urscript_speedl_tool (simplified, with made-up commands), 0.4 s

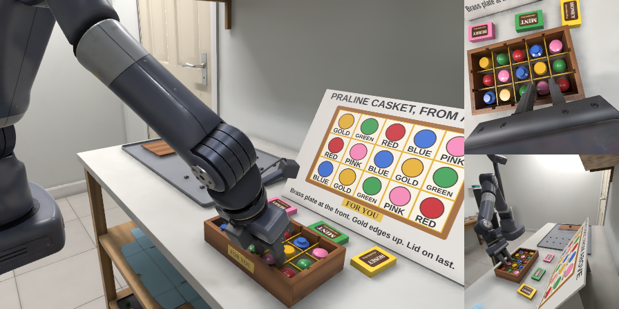R 66 343 464, 35 88 32, 69 -1 -72, 31. Base. Camera 393, 0 34 94, 100 -1 0

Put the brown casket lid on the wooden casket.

speedl(in_tool([0.039, 0.000, -0.074, 0.00, 0.00, 0.00]), a=5)
rq_move(139)
set_base([0.000, 0.000, 0.000])
